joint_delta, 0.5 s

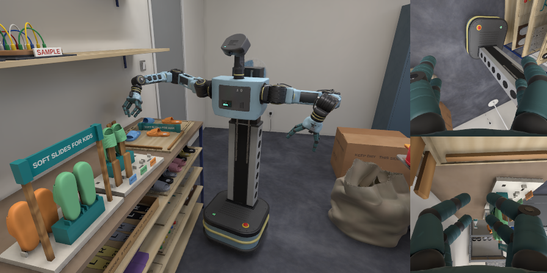R joints 65 116 -65 104 -60 56 58, 414 -535 196, 60 18 -78, -27 96 1, 21, tips 18 -18 131, 19 18 131, -19 18 131, -19 -19 131. L joints 102 118 -93 123 -68 105 -78, 242 413 138, -13 -37 -92, 6 -93 36, 112, tips 19 66 131, 19 -66 131, -19 -66 131, -19 66 131. Torso joints 656. Base. Camera 1410 537 594, -81 -46 -37, -49 87 -2

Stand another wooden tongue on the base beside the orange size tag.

R538390392171587576219499i500500500m500500500r500501500 L500499501500500501501500 B500500500
